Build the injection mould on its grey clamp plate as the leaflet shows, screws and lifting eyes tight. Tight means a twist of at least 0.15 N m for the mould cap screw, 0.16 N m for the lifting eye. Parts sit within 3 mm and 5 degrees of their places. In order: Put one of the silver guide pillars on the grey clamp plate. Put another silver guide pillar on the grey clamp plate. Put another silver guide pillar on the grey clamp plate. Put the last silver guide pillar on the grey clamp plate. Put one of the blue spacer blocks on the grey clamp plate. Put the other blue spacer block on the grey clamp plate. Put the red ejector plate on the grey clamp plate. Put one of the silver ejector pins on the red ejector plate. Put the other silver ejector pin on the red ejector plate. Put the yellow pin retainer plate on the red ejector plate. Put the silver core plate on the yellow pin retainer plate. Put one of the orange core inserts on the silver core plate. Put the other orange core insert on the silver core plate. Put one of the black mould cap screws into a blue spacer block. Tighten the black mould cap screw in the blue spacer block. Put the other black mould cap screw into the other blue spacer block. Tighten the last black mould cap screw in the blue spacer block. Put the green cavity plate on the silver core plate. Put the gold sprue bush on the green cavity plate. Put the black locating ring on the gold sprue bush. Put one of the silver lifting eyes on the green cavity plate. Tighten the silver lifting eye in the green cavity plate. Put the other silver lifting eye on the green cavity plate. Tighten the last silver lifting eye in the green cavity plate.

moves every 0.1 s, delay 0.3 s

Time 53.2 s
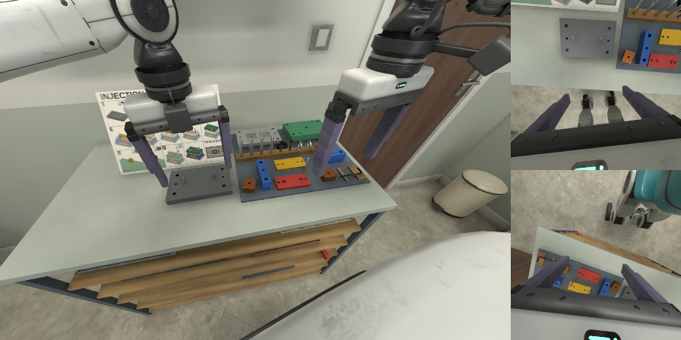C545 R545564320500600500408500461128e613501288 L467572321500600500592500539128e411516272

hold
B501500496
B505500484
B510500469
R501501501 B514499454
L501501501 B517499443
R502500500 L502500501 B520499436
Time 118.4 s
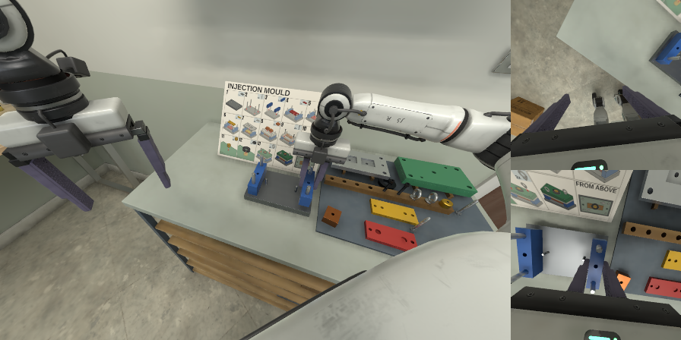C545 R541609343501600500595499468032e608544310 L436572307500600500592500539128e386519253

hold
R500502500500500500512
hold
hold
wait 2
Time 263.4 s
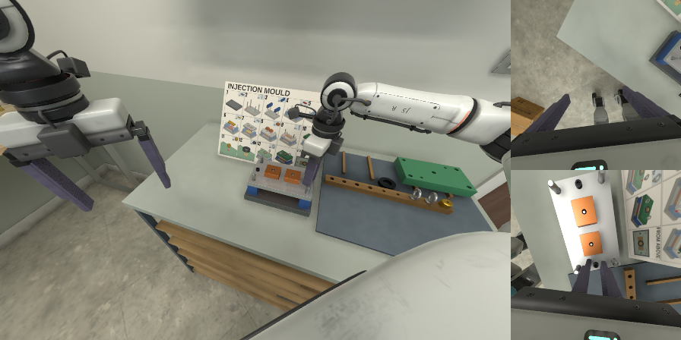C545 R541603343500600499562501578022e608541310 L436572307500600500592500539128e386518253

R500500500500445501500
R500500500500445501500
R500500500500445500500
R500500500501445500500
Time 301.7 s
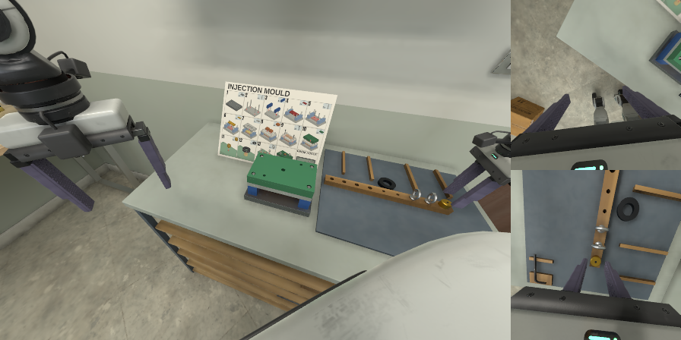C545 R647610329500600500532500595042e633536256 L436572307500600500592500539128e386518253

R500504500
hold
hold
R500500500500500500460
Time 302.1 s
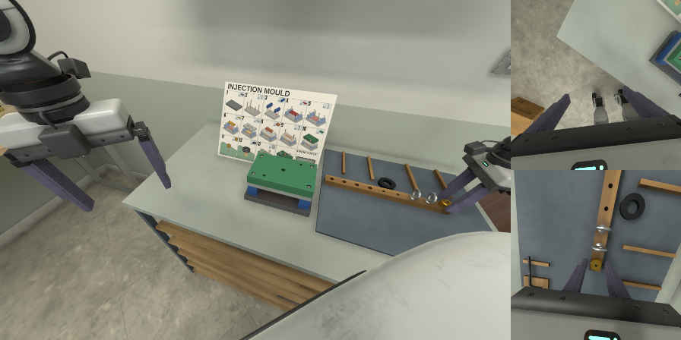C545 R647615329500600500532500595042e633537256 L436572307500600500592500539128e386518252

R500500500500500500460
R500500500500500500460
R500500500500500500466
hold
hold
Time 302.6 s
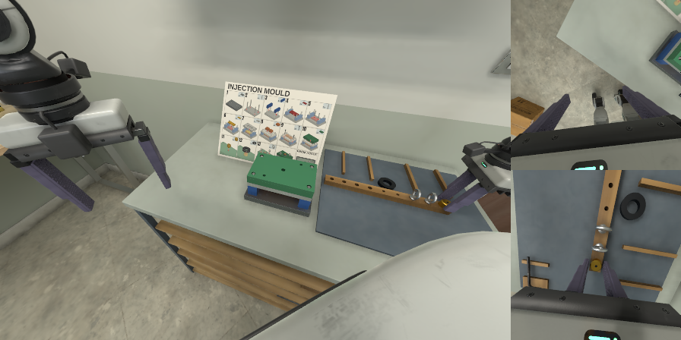C545 R647616329500600500532500595034e633537257 L436572307500600500592500539128e386518253

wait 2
R500494500
R500485500
R497473500
R493465501e500500497
R485468502
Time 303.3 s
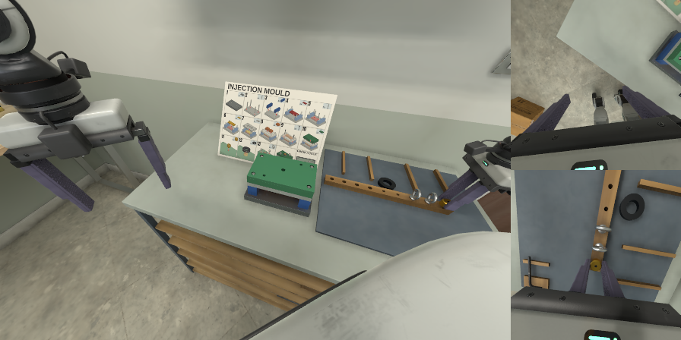C545 R647614329500600500532500595027e633536256 L436572307500600500592500539128e386518252

R475477504
R462487506
R451492508
R446493508
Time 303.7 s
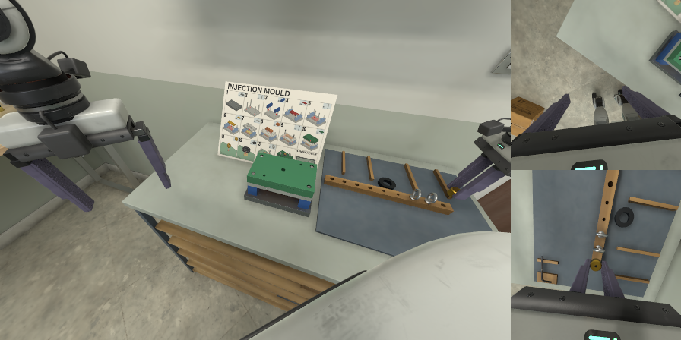C545 R642601330500600500532500595027e633536255 L436572307500600500592500539128e386518253

R445494508e499505516
R445494508
R446493509
R446494508
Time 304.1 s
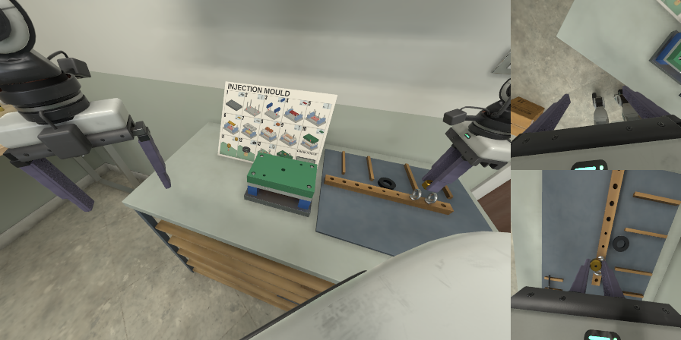C545 R624597333501600500532500595027e633535259 L436572307500600500592500539128e386518253

R445494508
R445493508
R445493509
R446494509
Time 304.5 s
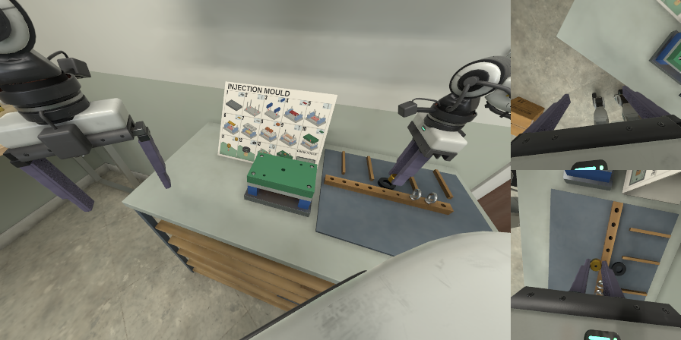C545 R597594337501600500532500595027e631537270 L436572307500600500592500539128e386518253

R446494508
R445494508
R445493508e471502541 Le500500500
R445495509e468500540
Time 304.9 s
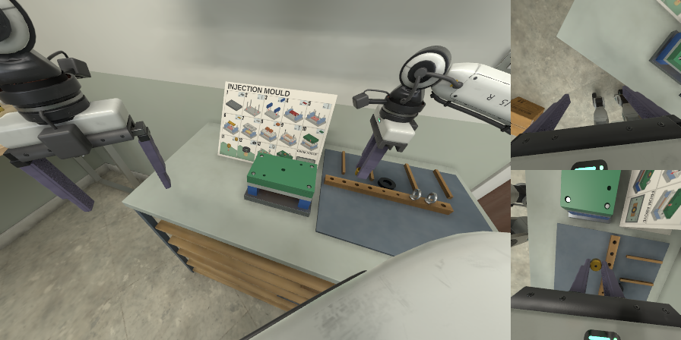C545 R573591341501600500532500595027e625539287 L436572307500600500592500539128e386518253

R446497509e464500538
R446499508
R447499508
R452499507
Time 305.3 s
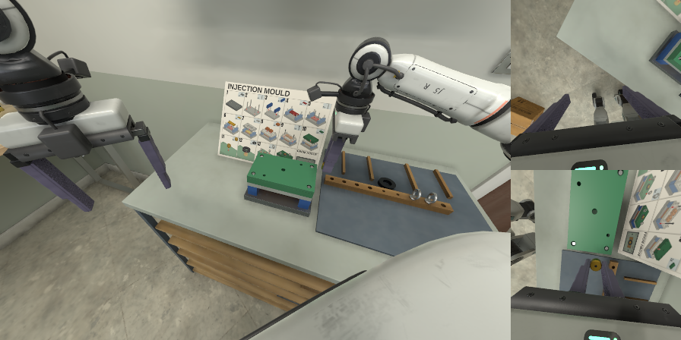C545 R551589345500600500532500595027e612540306 L436572307500600500592500539128e386518253

R460500506
R474503504
R488506502
R496505500
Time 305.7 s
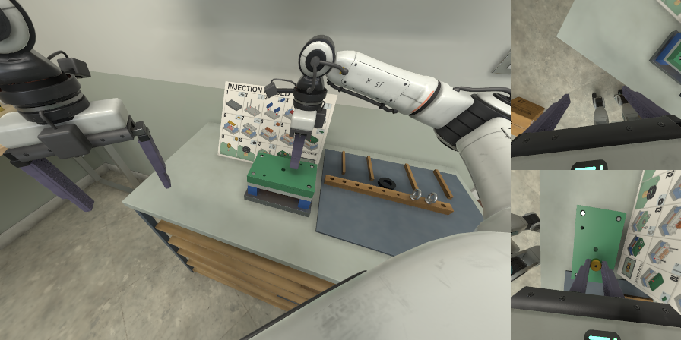C545 R526589348501600499532500595027e595540320 L436572307500600500592500539128e386518252

hold
hold
hold
hold
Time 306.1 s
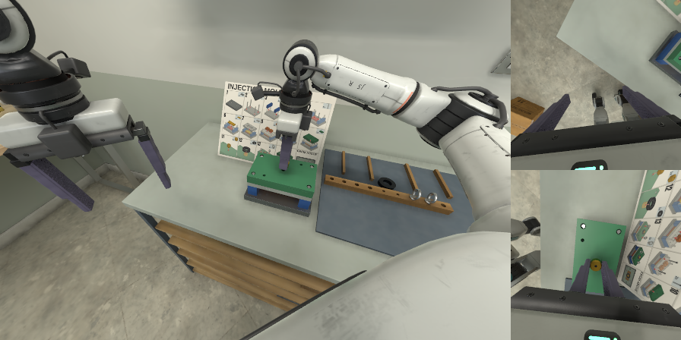C545 R521591349500600500532500595027e589541323 L436572307500600500592500539128e386518252

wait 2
R500503501
R500506501
R500506500
R500505500
R500505500
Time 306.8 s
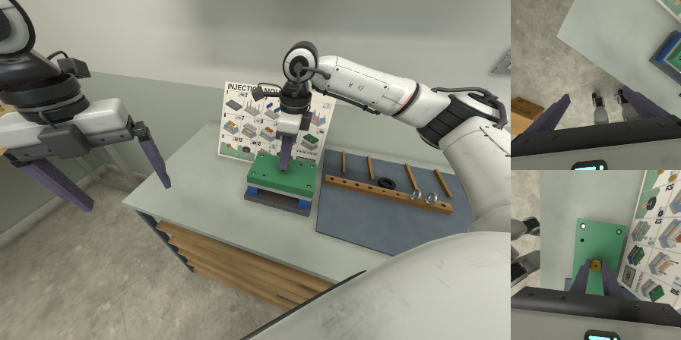C545 R521592349500600500532500595027e589541323 L436572307500600500592500539128e386518253

R500505500
R500507500
R500508500
hold
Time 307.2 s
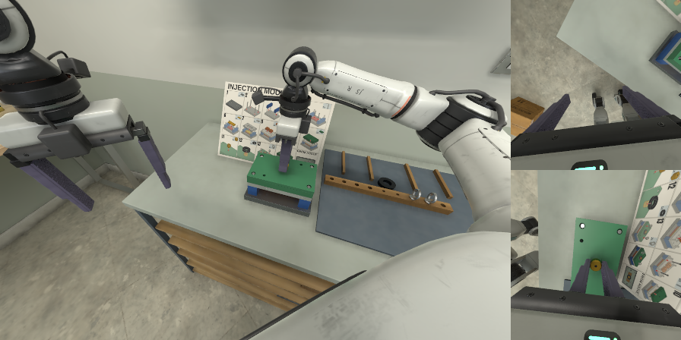C545 R521593350500600500532500595027e589542323 L436572307500600500592500539128e386518253

hold
hold
R501509500
R501511500
R501511500
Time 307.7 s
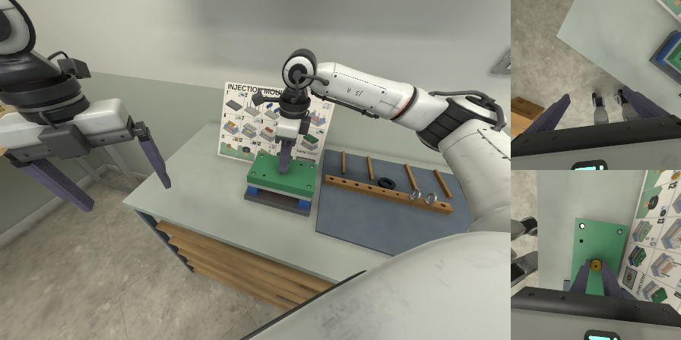C545 R521594350500600500532500595027e589543323 L436572307500600500592500539128e386518253

hold
hold
hold
R501511500
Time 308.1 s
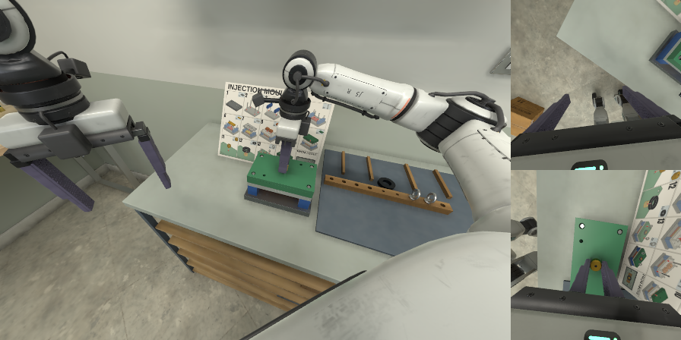C545 R521594350499600501532500595027e589543323 L436572307500600500592500539128e386518253

R501513500
hold
R501511500
R501508500
R501505500
R501501500
R501498500
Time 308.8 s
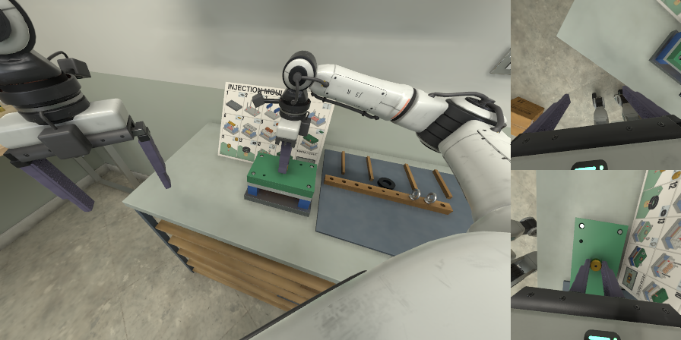C545 R521595350499600501532500595027e590543323 L436572307500600500592500539128e386518253

hold
hold
hold
R501498500500500500513
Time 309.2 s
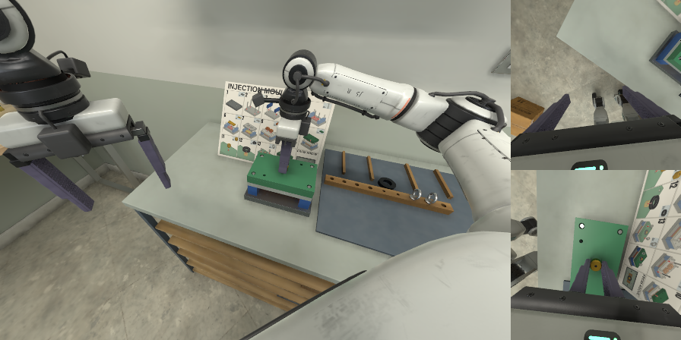C545 R521595349500600500532500595027e590543323 L436572307500600500592500539128e386518252

hold
hold
hold
hold
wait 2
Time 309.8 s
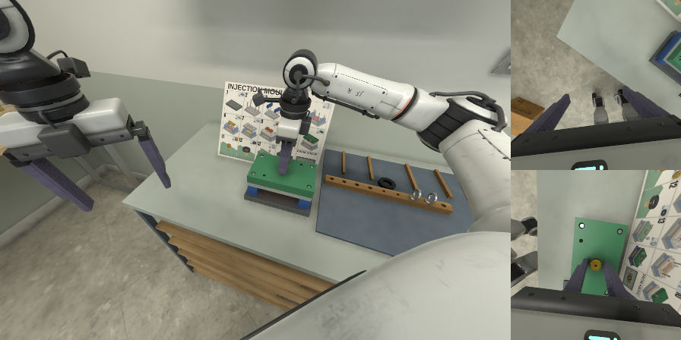C545 R521594350500600500532500595040e590543323 L436572307500600500592500539128e386518253

hold
R499496500
R499492500
R500490499
R500491500
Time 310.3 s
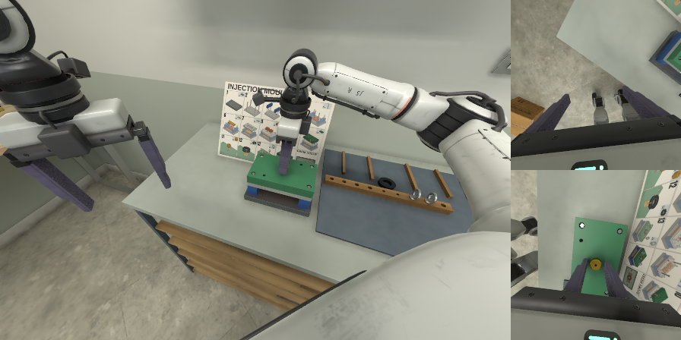C545 R521594350500600500532500595040e590543323 L436572307500600500592500539128e386518253

R500494500
hold
hold
R500501500500500499460
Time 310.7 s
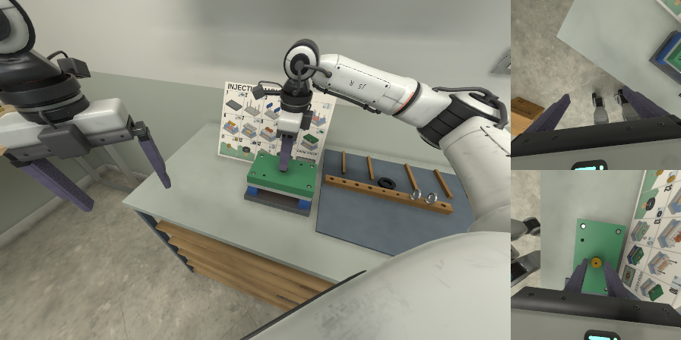C545 R521590349500600500532500595040e589541323 L436572307500600500592500539128e386518253

hold
hold
hold
hold
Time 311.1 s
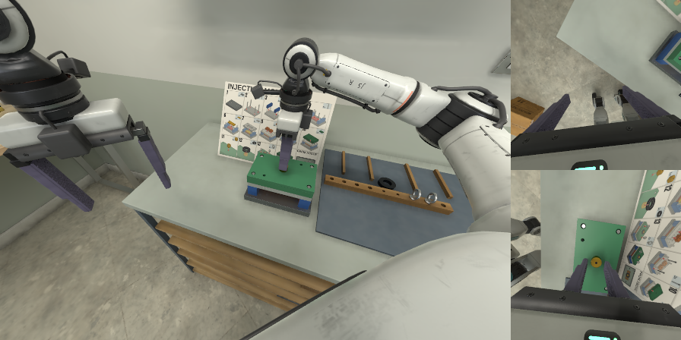C545 R521590349500600500532500595040e589541323 L436572307500600500592500539128e386518253

hold
hold
R500504500
R500508500
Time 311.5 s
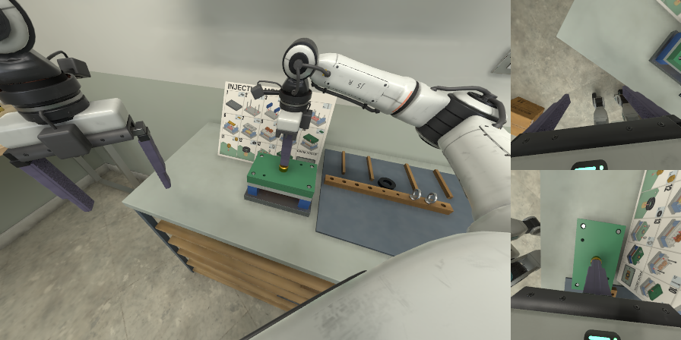C545 R521590349501600500532500595000e588541323 L436572307500600500592500539128e386518253

R501510500
R500511500
R501514500
R501518500
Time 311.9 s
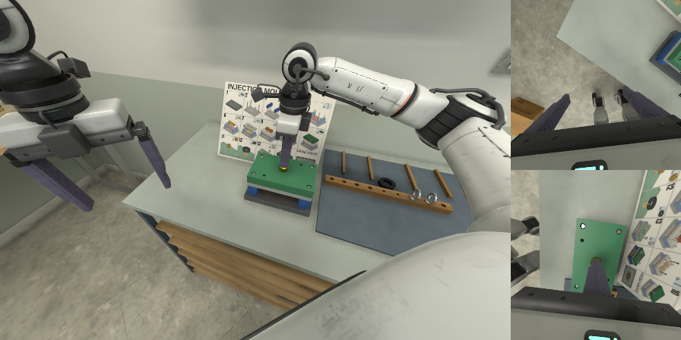C545 R521592349500600500532500595000e589542323 L436572307500600500592500539128e386518253

hold
hold
hold
R501510500
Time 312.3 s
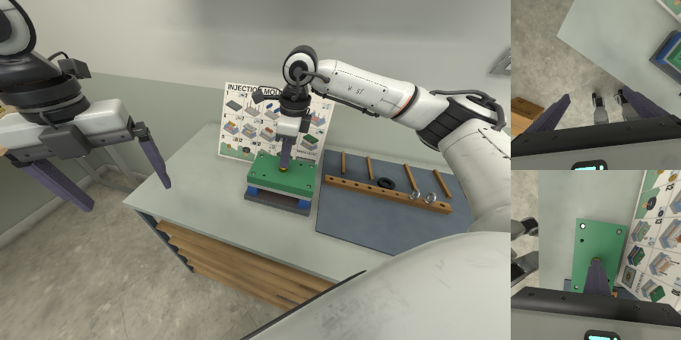C545 R521592350500600501532499595000e589543324 L436572307500600500592500539128e386518253

R501503500
R504492501499501500500
R510481501500503500540
R522482501500506500540
R534492502500509500540e526495487
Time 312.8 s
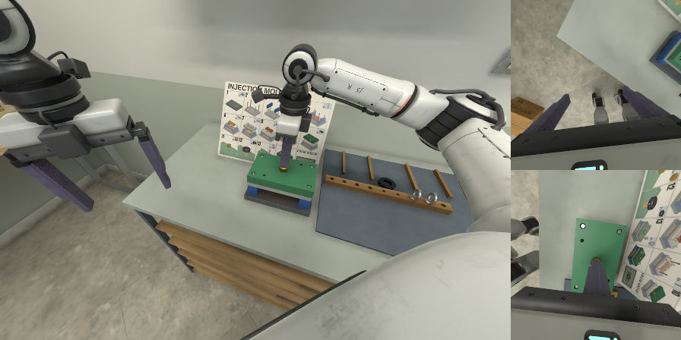C545 R521592349500600500532500595000e589542323 L436572307500600500592500539128e386518252

R544500503500512500540e533497479
R551503504500514500536e536499475
R553504504500515500500e535500472
R553504503500515500500
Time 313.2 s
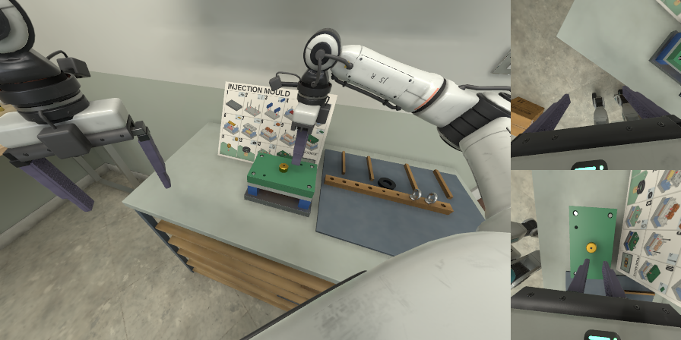C545 R533586350500600500543500590042e596540319 L436572307500600500592500539128e386518252

R553504503500515499500
R554504504500514499500
R553505504500514500500
R553506504500515500500
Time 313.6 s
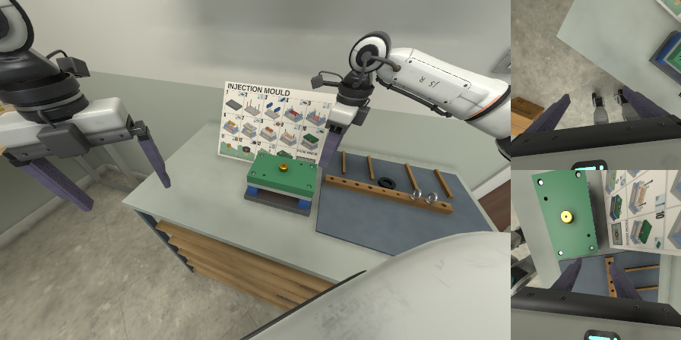C545 R556588352500600500562500578067e611540307 L436572307500600500592500539128e386518252

R552509504500515499500
R551514504500514499500
R549520504500513499500
R548524503500513500500
